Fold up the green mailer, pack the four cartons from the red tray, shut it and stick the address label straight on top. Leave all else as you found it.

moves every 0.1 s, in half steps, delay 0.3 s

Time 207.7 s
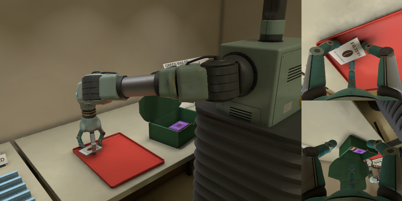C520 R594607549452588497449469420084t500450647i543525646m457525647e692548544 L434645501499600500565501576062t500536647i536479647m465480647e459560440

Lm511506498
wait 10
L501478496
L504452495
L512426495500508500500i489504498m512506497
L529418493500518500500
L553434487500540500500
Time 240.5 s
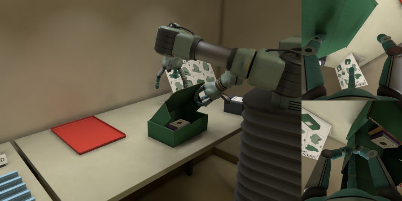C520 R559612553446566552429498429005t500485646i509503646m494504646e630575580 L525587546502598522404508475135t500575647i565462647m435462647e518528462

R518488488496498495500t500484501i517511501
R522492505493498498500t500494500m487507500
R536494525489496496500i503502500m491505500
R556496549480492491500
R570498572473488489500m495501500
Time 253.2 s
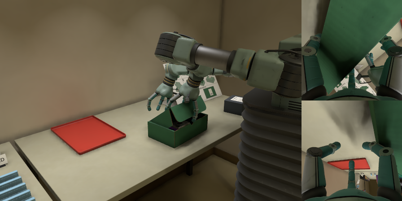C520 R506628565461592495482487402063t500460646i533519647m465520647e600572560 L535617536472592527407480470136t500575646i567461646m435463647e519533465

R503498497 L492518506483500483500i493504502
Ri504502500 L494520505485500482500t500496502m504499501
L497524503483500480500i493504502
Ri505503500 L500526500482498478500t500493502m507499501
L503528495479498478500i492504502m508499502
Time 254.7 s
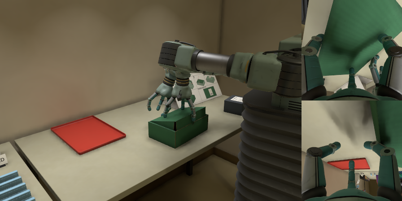C520 R506628565461592495482487402066t500460646i537522647m465520647e600572560 L534623538496600504404497473137t500576646i565462647m433462646e521541470

R500474503t500512500i490493500m511494500 L505510493495498494500
R498450510t500512500i489493500 L506514492494498492500t500491502m510503503
R505420519t500511500i489493500m510494500 L506516492492498491500i493504501m510503503
R520404525t500505500i494497499m505497500 L508516491491498489500m511504503
R546398527504498502500t500503500i495497499m504498500e541448552 L508516491t500491501
R572406524510496502500t500505498i493496497m506496497e563456567 L508518491491500492500
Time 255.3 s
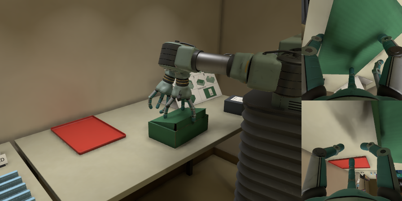C520 R506624566461592495482487402044t500471647i528516647m474515647e600570561 L534623537497600503404498473136t500576647i565462647m434462646e521542470

R599428519520494502500t500501500i498499500m501499500 L508520491491500492500t500490502
R618452511527492501500 L508520491490500490500m512504503
R632472505533490502500i501501501 L506520492
R640478503537488501500 L505518493491500492500i497502501
R645478502538488502500 L505518493492500494500t500496501i504498500
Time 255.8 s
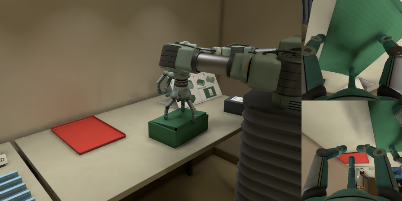C520 R516606571460591500484492402029t500478646i520511645m481511645e610560572 L535624537500600500404500473135t500575646i565462646m433462646e522543471

R647478503540490501500 L506520492491500492500t500497501i506497499m507503502
R646480504538490499500 L506524492491500492500t500498501
R646480504540490498500 L505526491491500492500t500498501m506503502
R645480502539490497500 L505528491t500499501m505502502
R640480503539490497500 Lm504501502
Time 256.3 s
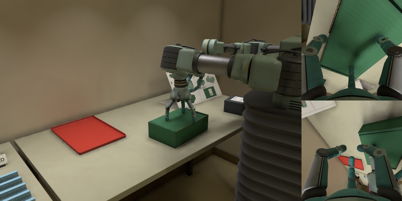C520 R549600573457587523492522403032t500476646i521512646m479512647e636557586 L535625537503600497404502472128t500571647i563464647m438464647e523545472

R605486501529494497500 Lt500499500m504501501
R557492502 Lm503500501
Lt500499500m502499501
Lm502498501
Lt500499501m501498501
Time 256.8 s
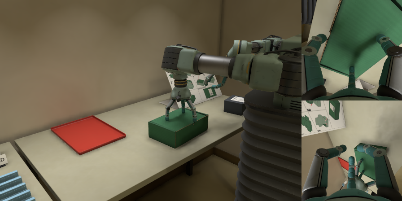C520 R578596575455579542498546411032t500476646i521512646m479512647e659553591 L536625537504600498404503472130t500573647i565463647m438465647e523545472

Lt500500501m500498501
Lm500497500
Lt500501500m499497500
R496500498
Lt500502500m498496500
R496500498 Lm497495500
Lt500503500m497495499
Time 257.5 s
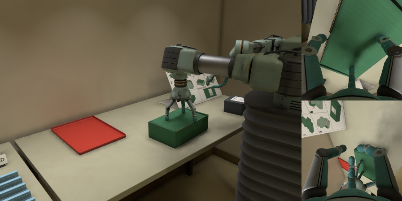C520 R579596575456579543498547412032t500476646i521512646m479512647e661552591 L536625537504600497404503472130t500573647i565463647m438465647e523545472

Lm496495499
Lm495494498
R517502502500490500500 Lt500503499
R564514512500470500500 L500524490t500503499m496495499
R603522518500454503500 L500520490493502495500t500503499
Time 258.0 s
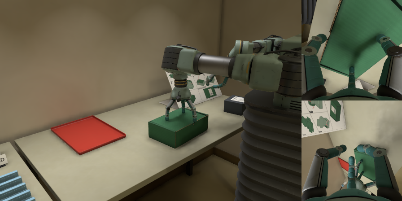C520 R578596575456579543498547412032t500476646i521512646m479512647e660553591 L536625537504600497404503472131t500573647i565463647m437464647e523545472

R613522521503448510500e721520457 L501518492
R598516515507450521500e709502439 Lt500504499
R584514514509454524500e683484426 L502514493m499499499
R573512513510458525500 L501512492495500497500t500501500
R563508510516468523500 L499510493
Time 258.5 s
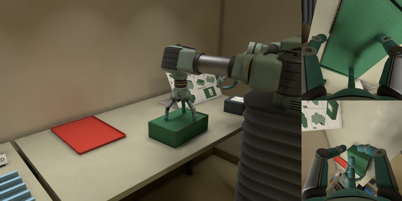C520 R591599577446578532516547413032t500476646i521512646m479512647e686556588 L535626537503600497404502473135t500575646i565463647m434460646e523545472

R555508507519480520500 Lt500500501m501500501
R549508503522488518500 L499508493t500500501m501501501
R548508505522490518500 L499508493497500497500t500499501m502502501
R548508505525490518500
R552510504525490518500 L499506493m503503501
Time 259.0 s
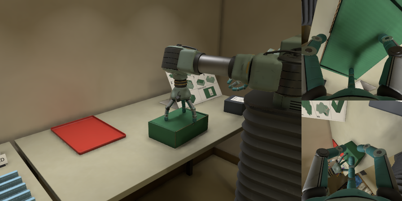C520 R608602580426563523529560426032t500476646i521512646m479512647e718548574 L536626537504600496404502473137t500577646i565463647m433460646e523545472

R562514503531492513500 L499504493499500498500t500499501
R575516506536498509500 Lt500498501m504504502
R583516506541502505500e556510438 L498502494m504504502
R575512506538502505500e556516438 Lm504505502
R558508504528500505500 L499500496m504505502
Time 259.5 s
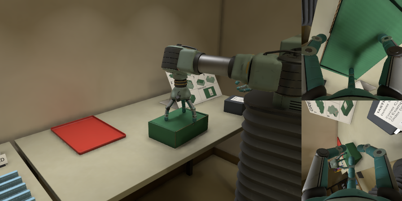C520 R620605582418549529525577441032t500476646i521512646m479512647e728541565 L535625537503600496404502473137t500576647i565463647m433460646e523545472

R538508502518496503500 Lt500499500
R530506501513494503500 L501500494500500500500m504504501
R527504501511494504500 Lt500499499
R528502503511494504500 L501500494
R528502503511494504500
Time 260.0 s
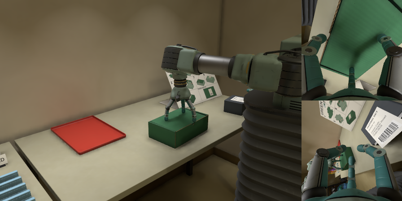C520 R633607584416539539522588459032t500476646i521512646m479512647e739544552 L535625537504600496404503473134t500575647i565463647m435462647e523545472

R527502501511494504500e526548447 L501498494t500501500
R527502501509494505500e523550447
R528506503510496502500e515534462 Lm503501501
R529508504511496501500e505500488 L500496497
R535508505514494504500e496468514
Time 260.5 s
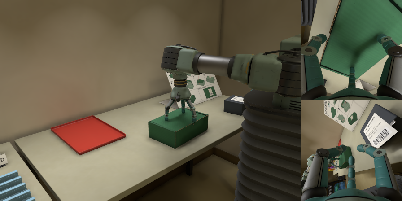C520 R638608585414534538521592466032t500476646i521512646m479512647e745551542 L535625537504600497404503473133t500574646i565463647m435464647e522545472

R555516507523490509500e487454531 L499494498m502500500
R579526510534486513500e487470529 L500494497500502500500m499498499e502502506
R578532506534484513500 L500492497m498498499e503494503
R557530500523488509500
R529530497512494505500 L500494497m498499500
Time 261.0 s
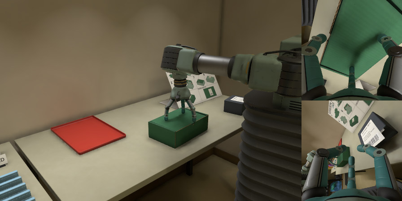C520 R645610587411527538519595476032t500476646i521512646m479512647e747550539 L535625537504600496404502473132t500575646i565463647m438465647e523545472

R514528499505498503500
R510524500504498502500e466494559
R511528501e439474599 L499496498
R511534501503500500500e429478606
R510532502e441498580 L500494500
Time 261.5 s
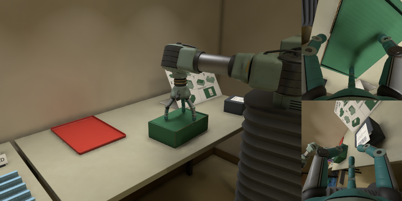C520 R657618588407515534513599493032t500476646i521512646m479512647e745551543 L535624537504600496403502474134t500575646i565463647m435462647e523544472

R507518499504502502500
R505506496503500500500 L502494496
hold
L501498494
hold
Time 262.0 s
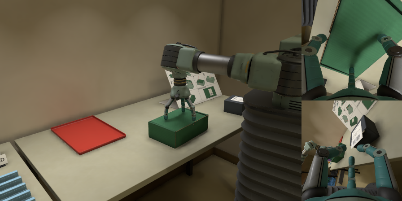C520 R659624589407514534513599495032t500476646i521512646m479512647e734548559 L535624537504600496403502474134t500575646i565463647m435462647e523544472

hold
R494504502 L500484497
R488510502 L497470497501502502500
R484516503 L488458495505516503500
R483520501 L476460494508534506500
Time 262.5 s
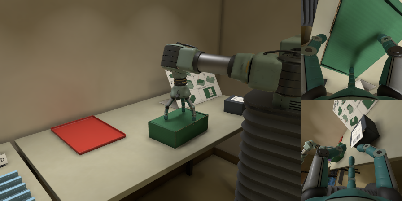C520 R659624588407514534513599496032t500476646i521512646m479512647e733549559 L535624537504600496403502474134t500575646i565463647m435462647e523544472

R481520502 L464462491510552510500
R481518502 L455464490511566514500
R483514504500502500500 L449466488511572517500
R485510504 L449466488512574518500
R485508504 L449466488511574519500
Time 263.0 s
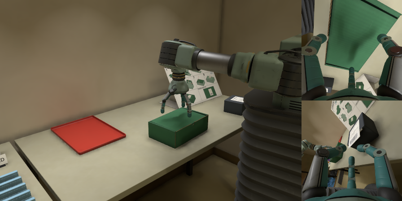C520 R655628589407514534513599495032t500476646i521512646m479512647e727551566 L530616536499600500400499495134t500575646i565463647m435462647e520540469

R485508504 L449466488508574522500e478502461
R484508503 L449466488505574525500e482498466
R484506503 L451468488505570525500
R488504502 L464476491504548517500
L482486494502526509500
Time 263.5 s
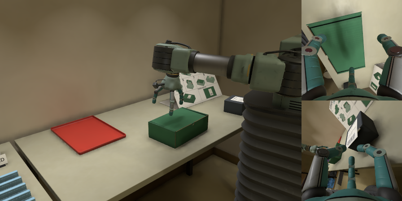C520 R652631591407514534513599495032t500476646i521512646m479512647e722554570 L519609535488599512413484547134t500575646i565463647m435462647e515541459

hold
hold
hold
hold
hold
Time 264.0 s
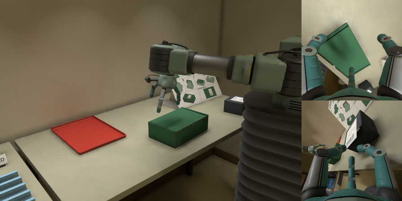C520 R650632592407514535513599495032t500476646i521512646m479512647e720555572 L513606534483597517432476569134t500575646i565463647m435462647e512541454

R501496494 L499498496
R501494494 L501498494
hold
hold
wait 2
R488496507500498500500 Lt500491500i493504500m507504500
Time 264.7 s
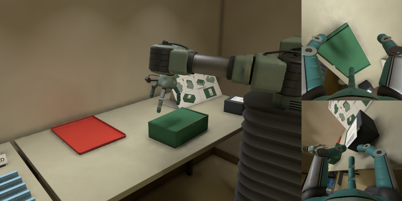C520 R650632591407514535513599495032t500476646i521512646m479512647e720555572 L513606534483597517431476569134t500575646i565463647m435462647e512541454

R477496516 Lt500487500i490506500m510506500
R467496520 Li490505500m510506500
R469496516500498500500e488508505 Lt500494500i490505500m510506500
R469496510e490508503 Lt500496500i490506500m510506500
R474498506e493508504 Lt500496500i490506500m510506500
R481498502 Lt500494500i490506500m510506500
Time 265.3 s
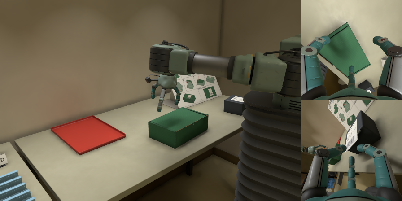C520 R648632593407514534513599495032t500476646i521512646m479512647e719555572 L513606534483597517431476569116t500565647i557467647m443467647e512541454

Lt500492500i490506500m510506500
R497496500 Lt500491500i490506500m510506500
Lt500491500i490506500m510506500
Lt500491500i489506500m511506500
Lt500488500i489506500m511506500
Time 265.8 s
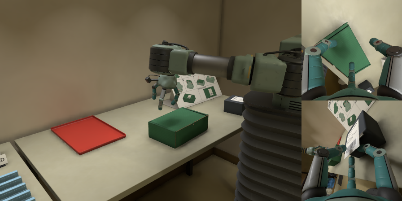C520 R642632595407514533513599495032t500476646i521512646m479512647e718556573 L513606534483597517431476569084t500555647i541476647m459476647e512541454

Lt500488500i491505500m510505500
Lt500488500i495503500m505503500
Rt500505500i496498500m505498500 Lt500488500i497502500m503502500
R500496497 Lt500497499i494503498m506504498
Rt500505500i496498500m505497500 Lt500491497i485508494m515509494
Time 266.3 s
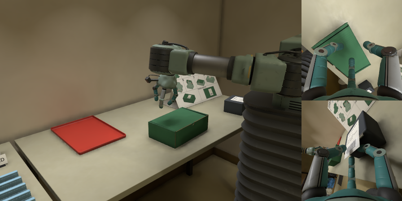C520 R642632596407514533513599495032t500476646i521512646m479512647e718556573 L513606534483597517431476569049t500539647i526485647m474485647e512541454

Rt500505500i496498500m505497500 Lt500498499i497501499m503502499
Rt500505500i496498500m505497500 Lt500491498i493504497m507504497
Rt500505500i496497500m505497500 Lt500500502i508496503m492495503
Rt500505500i496497500m505497499
Rt500505500i496497500m505497499
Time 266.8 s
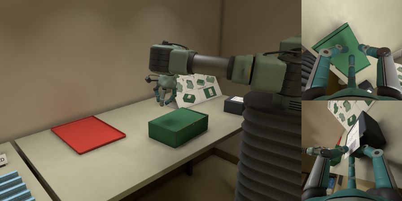C520 R642632596407514533513599495020t500483647i516510646m485509647e718556573 L513606534483597517431476569023t500526645i514491644m486492644e512541454

Rt500505500i496498500m505497500
Rt500503500i496498500
Rt500499500i496498500m504497500
Ri496497500
Ri495497500
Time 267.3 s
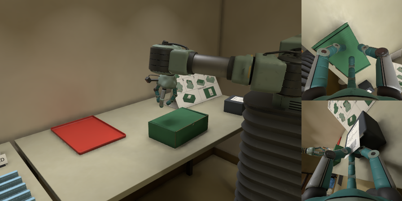C520 R642632596407514533513599495006t500489647i511506647m492505646e718556573 L513606534483597517431476569034t500526647i521488646m479487646e512541454

Rt500505498i496498498m506497497
Rt500511495i491495493m512494492
Rt500515493i486492489m518491488
Rt500514492i485492489m518490487
hold
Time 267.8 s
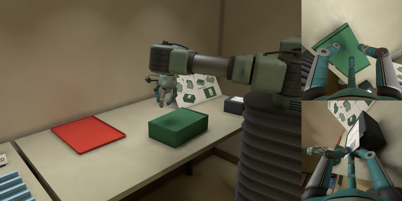C520 R642632595407514533513599495002t500488647i506503647m493503648e718556573 L513606534483597517431476569035t500526647i522487646m478487646e512541454

R502496499t500513493
hold
R502494499
hold
hold
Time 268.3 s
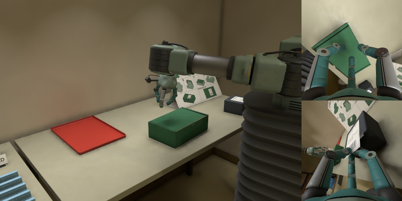C520 R642632595407514533513599495000t500491646i506503646m495503647e718556573 L513606534483597517431476569035t500526647i522487646m478487646e512541454

hold
R500496497
hold
hold
hold
R503490497
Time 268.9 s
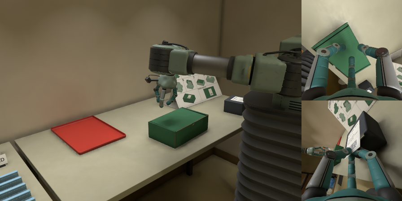C520 R642631595407514533513599495000t500491646i505503646m494503647e718556573 L513606534483597517431476569035t500526647i522487646m478487646e512541454

R505482496
R511470494
R516458492e530470480
R524446488
R528434487
R533422483
